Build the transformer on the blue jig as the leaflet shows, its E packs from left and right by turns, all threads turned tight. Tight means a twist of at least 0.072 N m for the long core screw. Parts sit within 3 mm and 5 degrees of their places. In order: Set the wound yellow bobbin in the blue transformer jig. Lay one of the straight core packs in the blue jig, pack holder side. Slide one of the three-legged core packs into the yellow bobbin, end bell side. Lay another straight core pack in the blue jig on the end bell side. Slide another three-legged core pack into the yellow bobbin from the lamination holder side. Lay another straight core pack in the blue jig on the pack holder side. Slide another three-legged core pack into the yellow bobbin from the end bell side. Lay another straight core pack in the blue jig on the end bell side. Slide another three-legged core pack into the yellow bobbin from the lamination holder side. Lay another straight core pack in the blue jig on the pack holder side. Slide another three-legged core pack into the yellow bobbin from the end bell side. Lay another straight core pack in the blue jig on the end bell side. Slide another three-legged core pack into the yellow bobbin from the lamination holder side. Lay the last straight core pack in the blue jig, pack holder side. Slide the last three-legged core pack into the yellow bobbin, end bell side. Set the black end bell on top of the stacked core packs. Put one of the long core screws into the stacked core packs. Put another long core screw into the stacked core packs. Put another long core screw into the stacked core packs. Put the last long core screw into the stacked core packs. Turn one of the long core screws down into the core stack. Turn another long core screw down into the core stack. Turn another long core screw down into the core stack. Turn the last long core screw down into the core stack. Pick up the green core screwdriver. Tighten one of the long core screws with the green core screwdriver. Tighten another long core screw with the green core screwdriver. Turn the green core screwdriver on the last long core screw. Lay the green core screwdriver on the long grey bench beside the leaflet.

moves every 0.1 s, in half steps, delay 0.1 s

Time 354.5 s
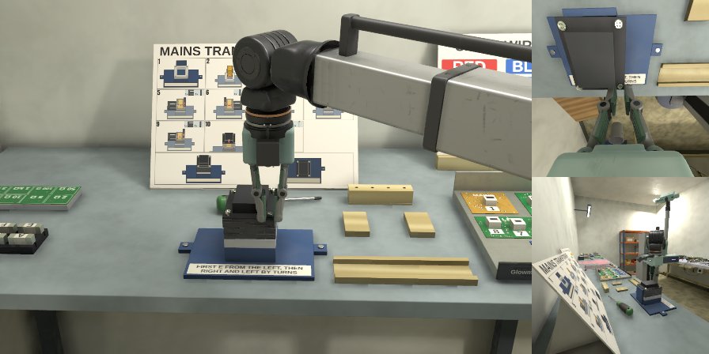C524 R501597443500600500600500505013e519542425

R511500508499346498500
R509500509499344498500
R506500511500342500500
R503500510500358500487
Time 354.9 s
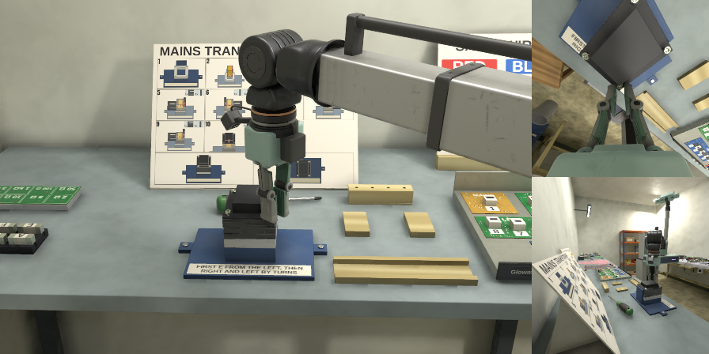C524 R503597444500600500561500579012e520542426

R502500504500442500500
R498500496500538500500
R498500492500610500500
R494500489500642500500
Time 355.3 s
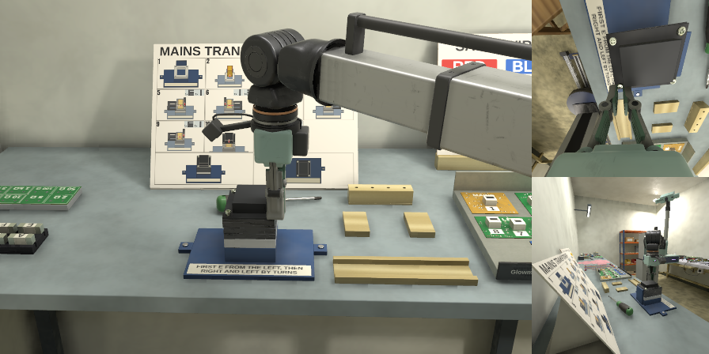C524 R503597444500600500529500596007e520542426

R492500490500652500500
R489500492500656500500
R488500495500658500500
R487500498500650500500
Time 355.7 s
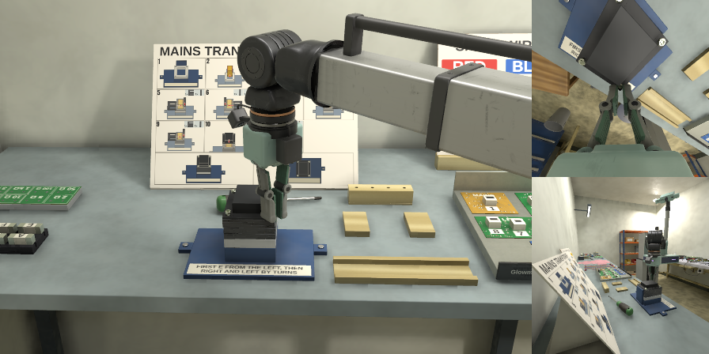C524 R502597443500600500591500541007e519542425

R490500499500608500500
R496500500501560502500
hold
hold
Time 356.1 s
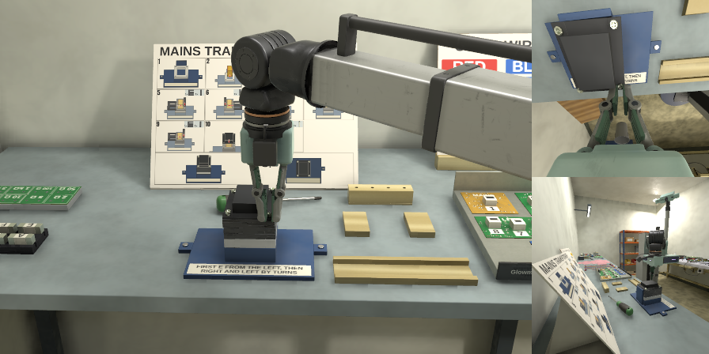C524 R500597443500600500599500485007e518542425

hold
hold
R500500500500502500510
R500500500500502500505
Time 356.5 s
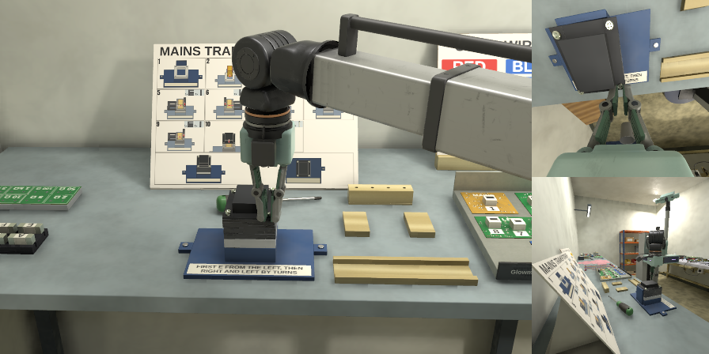C524 R500597443500600501599500483007e518542425

hold
hold
R500496500
R500490500
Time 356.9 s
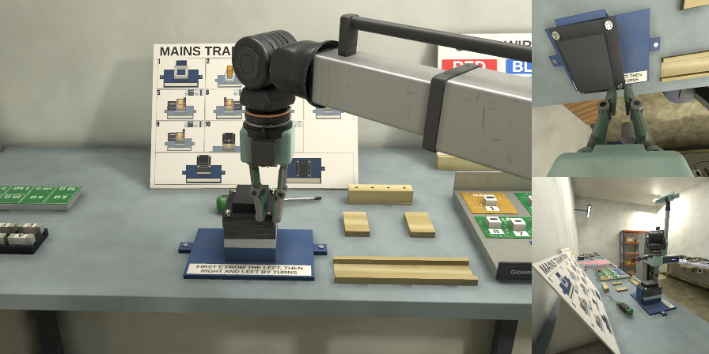C524 R500597443500600500598500483012e518542425

R500480500
R500470500
R491464500500496500500
R473464501500488500500
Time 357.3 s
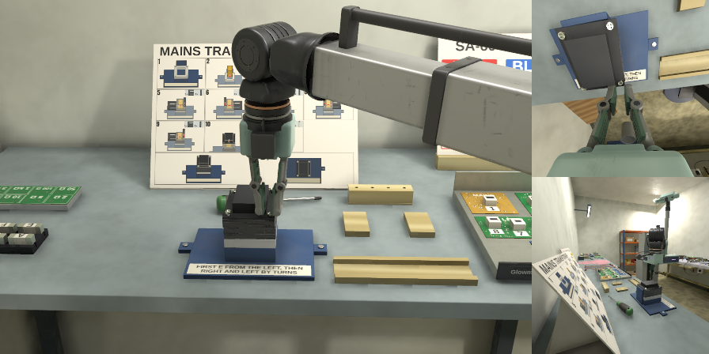C524 R500593443500600501599500483012e518538425

R454472503500480500500
R437482502500474500500
R431496504500474500500
R434510504500474500500
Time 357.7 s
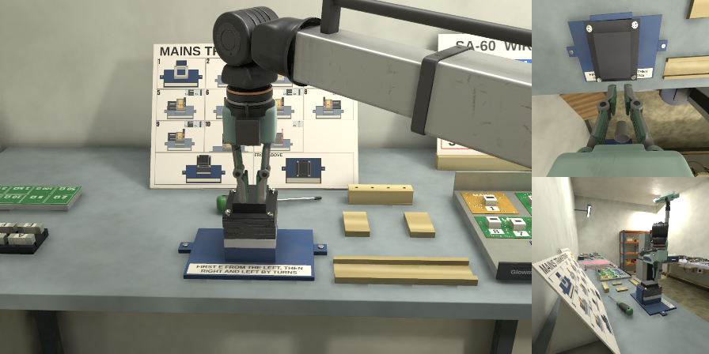C524 R491589443500600501600500496012e510535426

R450524505500480500500
R471534502
R487536501
R497532499
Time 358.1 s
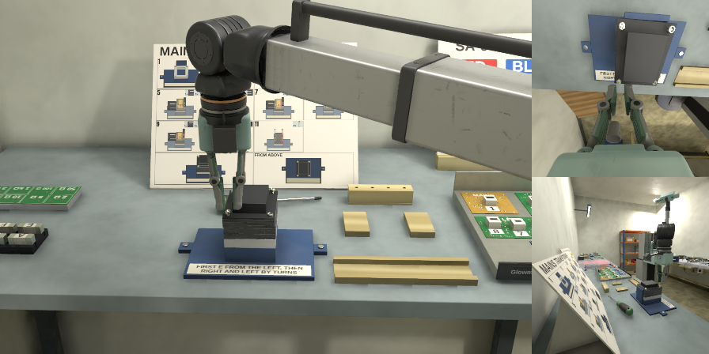C524 R485594444500600501600500504012e504539427

R500524500
hold
hold
hold
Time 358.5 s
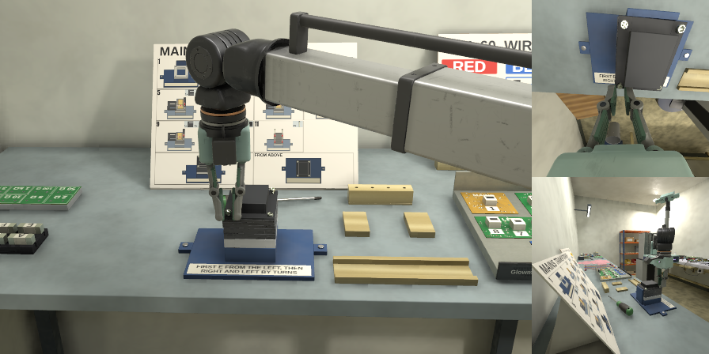C524 R485597444500600501600500504012e504541427

hold
R496500500500550500487
R491500500498598501500
R489500504498636501500
R488500507500650500500
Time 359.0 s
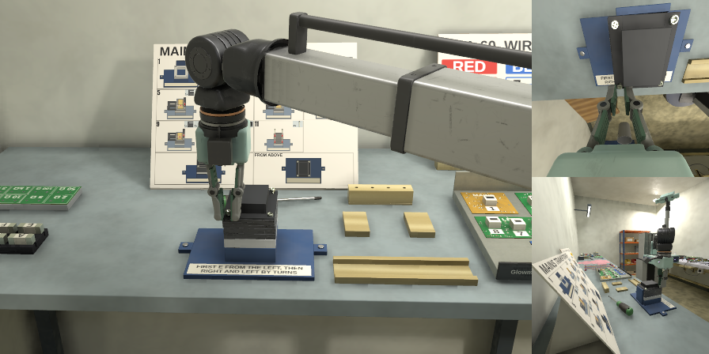C524 R484597444500600500596500473008e503541427

R489500508500656500500
R492500511500658500500
R495500512500658500500
R497500511500640500510
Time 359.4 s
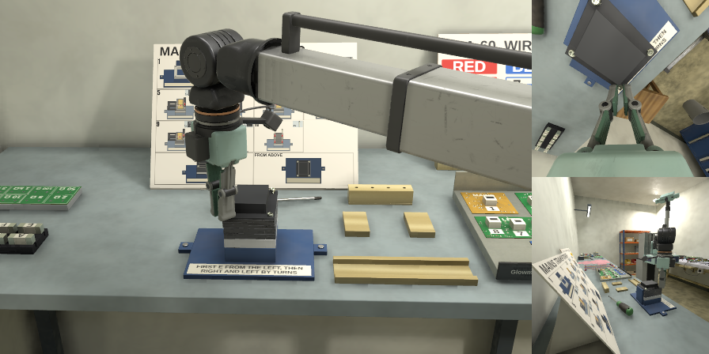C524 R482597445500600500540500409007e501541429

R498500505500558500504
R501500497500462500500
R501500490500390500500
R505500488500356500500
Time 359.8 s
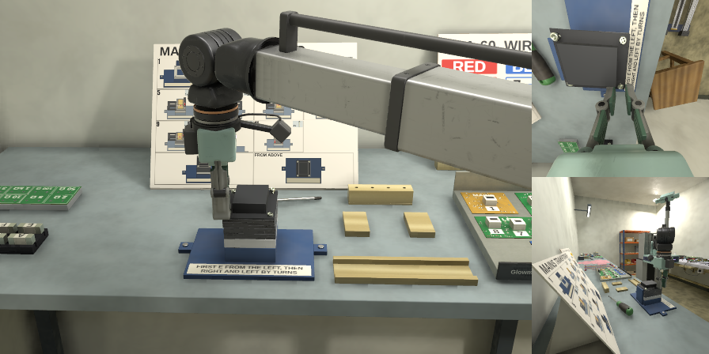C524 R482597446500600500508500400012e501541430

R508500489500346500500
R509500491500344500500
R511500494500344500500
R511500496500360500488
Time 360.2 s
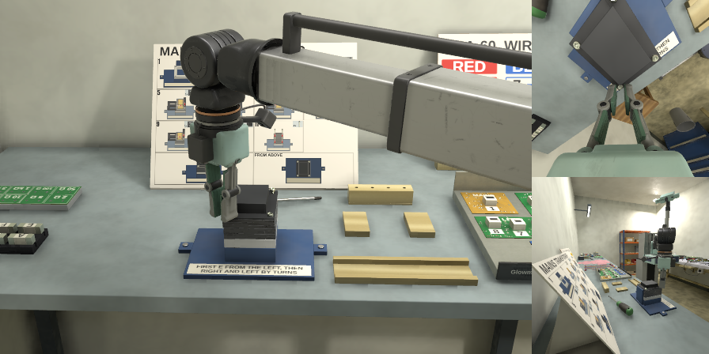C524 R483597444500600500586500449012e502541427

R504500500500442500500
R496500502500538500500
R490500503500610500500
R489500506500642500500
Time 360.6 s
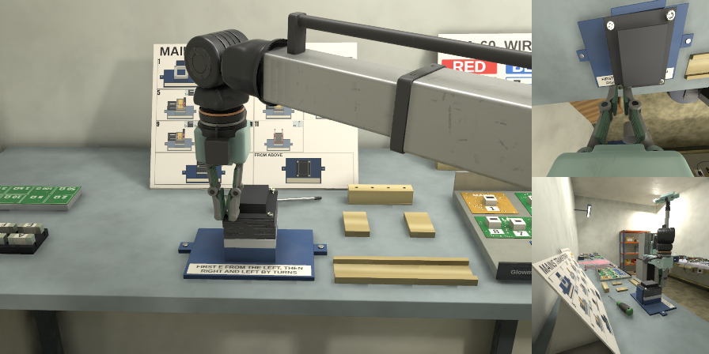C524 R484597444500600500596500471008e502541427

R490500508500652500500
R491500509500656500500
R495500512500656500500
R497500511501640502510
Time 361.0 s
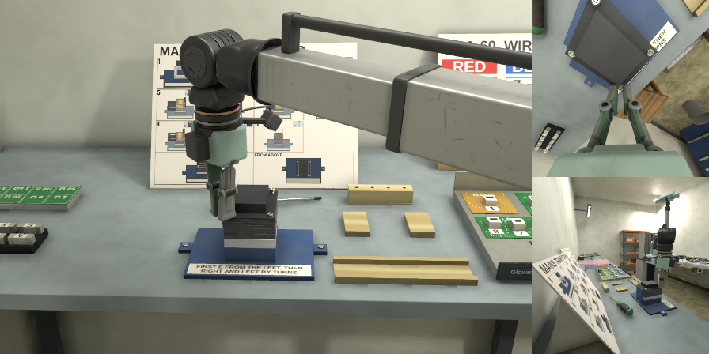C524 R483597445500600500541500409007e501541429

R498500505501558502504
R499498498500464500500
R501498490500390500500
R505500488500358500500
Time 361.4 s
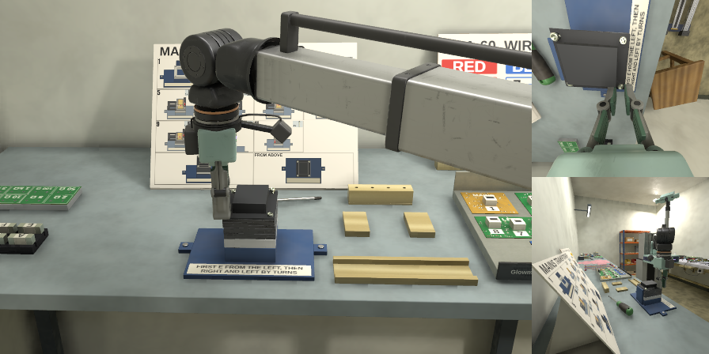C524 R482597446500600500517500401012e501541429

R508500489500346500500
R509500491500344500500
R511500494500344500500
R511500496500360500488
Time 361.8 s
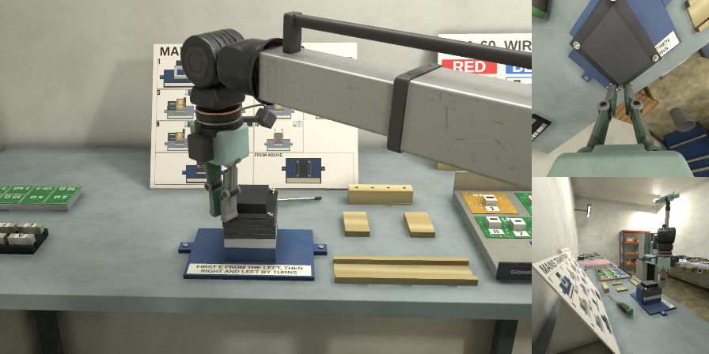C524 R483597444500600500586500448012e502541427

R506500499500442500500
R496500500500536500500
R490500503500610500500
R489500506500642500500
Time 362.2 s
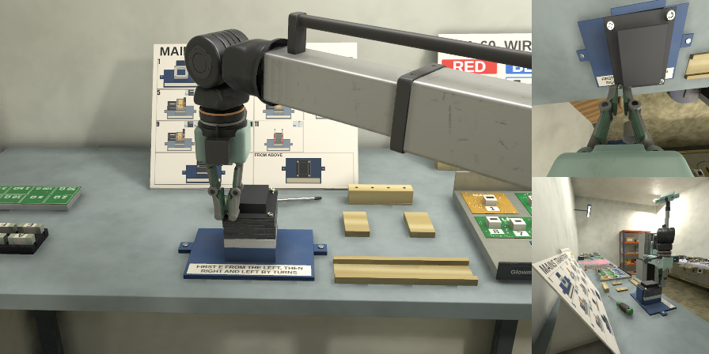C524 R484597444500600500598500479007e503541427

R490500508500654500500
R492500511500656500500
R495500512500656500500
R496500514500648500500
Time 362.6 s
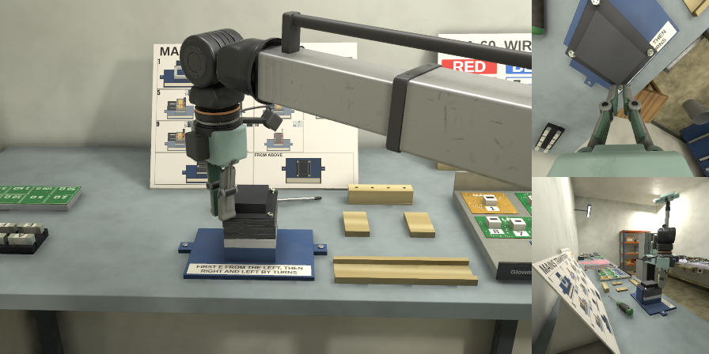C524 R483597445500600500540500409007e501541429

R499500510500608500500
R498500505
R499500503503524501500
hold
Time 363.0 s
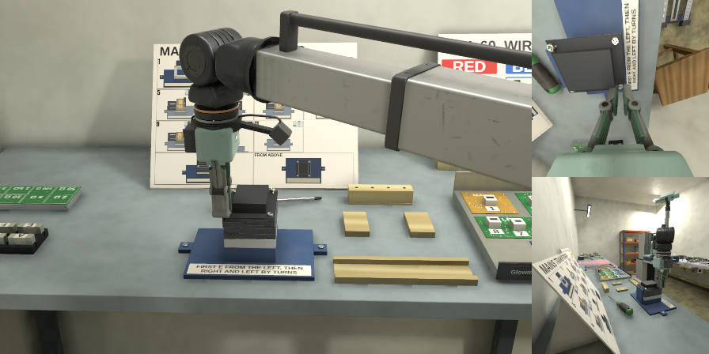C524 R482597446500600499486499401007e501541430

hold
R498500501500500500500
hold
hold
R498500496500450500510
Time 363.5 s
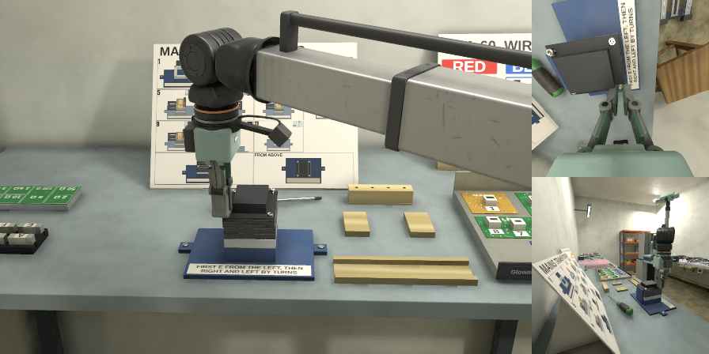C524 R482597446500600500483500402007e501541430

R500500491500400500505
R501500490500362500500
R503500489500348500500
R508500489500344500500
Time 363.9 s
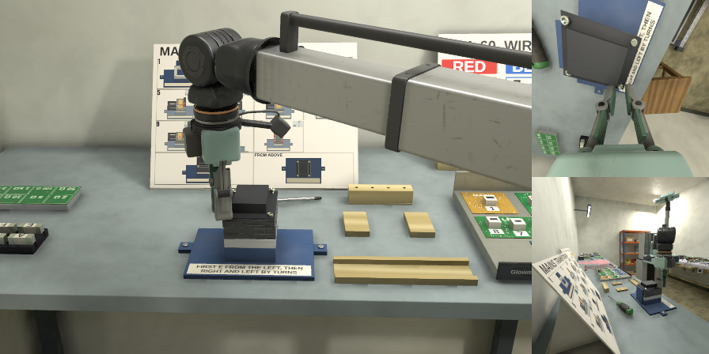C524 R482597445500600500535500406012e501541429

R510500490500342500500
R512500493500342500500
R511500496500360500487
R504500500500442500500
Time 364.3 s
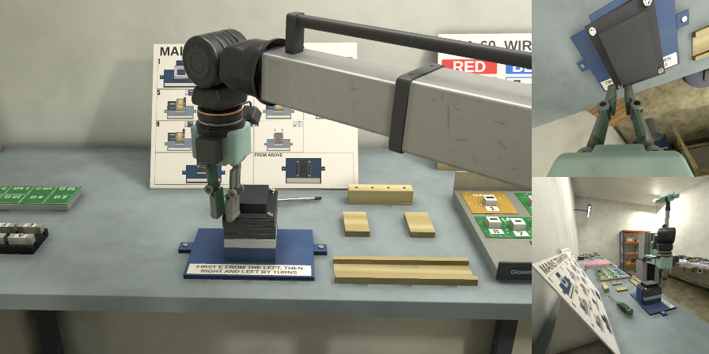C524 R484597444500600500597500478008e503541427

R496500500500538500500
R490500503500610500500
R489500506500642500500
R490500508500652500500
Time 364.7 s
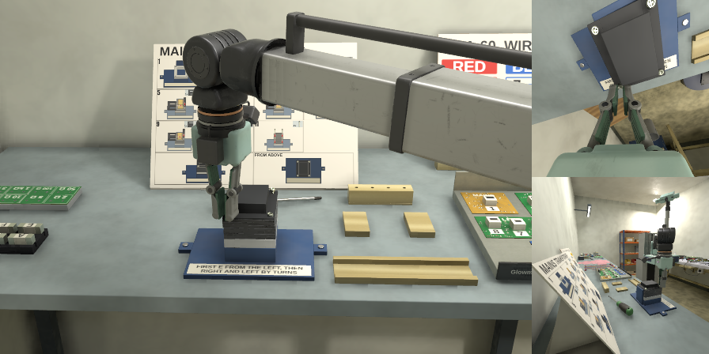C524 R483597444500600500583500443007e502541427

R492500511500656500500
R495500512500658500500
R497500511500642500510
R498500505500558500505
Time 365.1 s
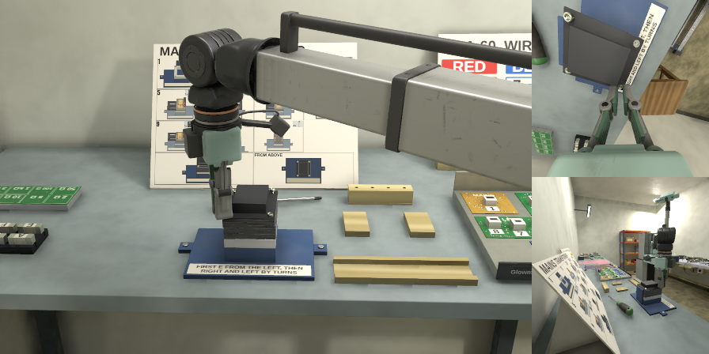C524 R482597446500600500510500400007e501541429

R499500498501462502500
R501500490500390500500
R505500488500356500500
R508500489500346500500
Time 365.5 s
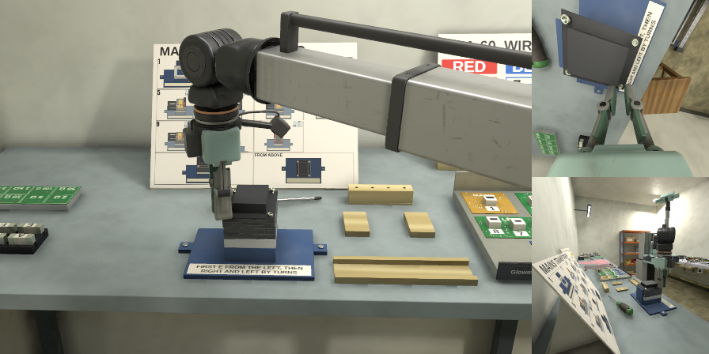C524 R482597445500600500546500411012e501541429

R509500491500344500500
R511500494500344500500
R511500496500360500487
R505500497500442500500
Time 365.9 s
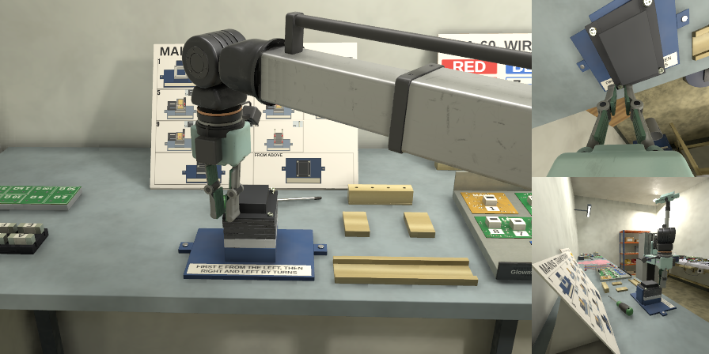C524 R484597444500600500597500477012e503541427

R497500499500536500500
R490500503500610500500
R489500506500642500500
R490500508500654500500
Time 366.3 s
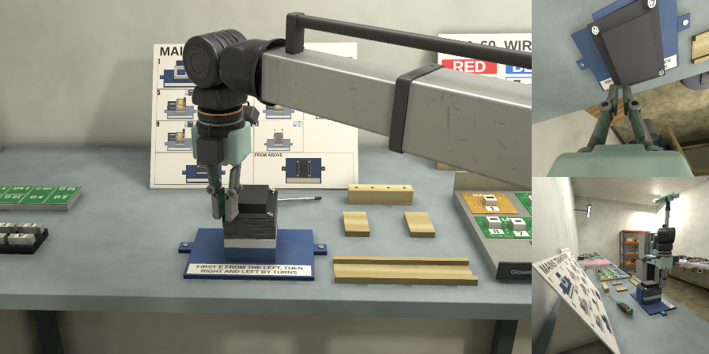C524 R484597444500600500588500453007e503541427

R492500511500656500500
R495500512500658500500
R497500511501640502510
R498500505501558502505
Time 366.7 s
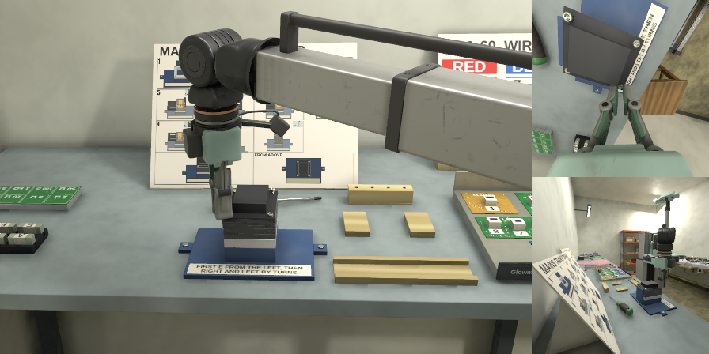C524 R482597446500600500520500402007e501541429

R499500498500462500500
R502500492500390500500
R503500489500358500500
R508500489500346500500
